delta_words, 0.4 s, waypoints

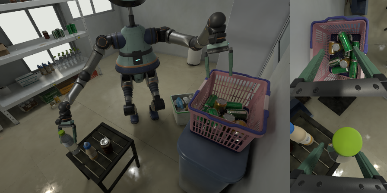R -568 740 502, -1 83 -56, -100 0 2, 80. L 310 346 549, 8 88 -46, -85 30 44, 80. Camera 1297, -6 63 77, 100 9 0

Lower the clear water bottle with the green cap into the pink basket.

R right 1 down 3 near 2 tipaway 0 L left 115 down 88 near 12 tipaway 10 tipright 18
